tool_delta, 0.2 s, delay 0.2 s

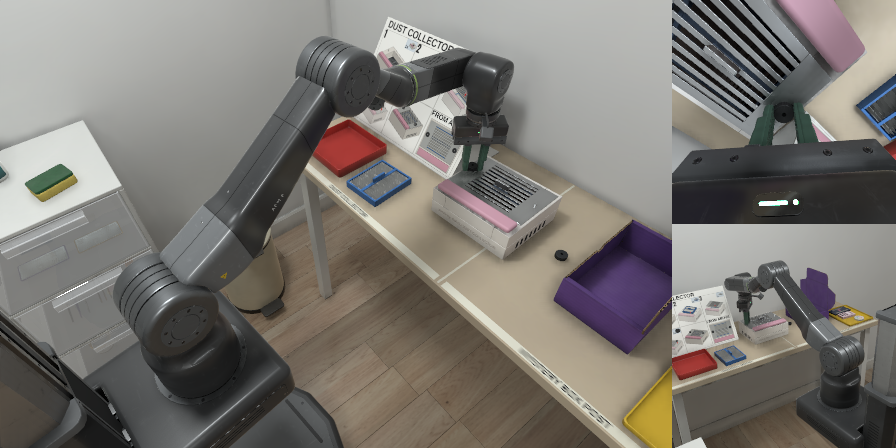R 274 670 822, 0 100 0, -100 0 6, 24. Camera 765, -5 72 70, 100 7 0

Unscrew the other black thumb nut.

R500499500500500438487
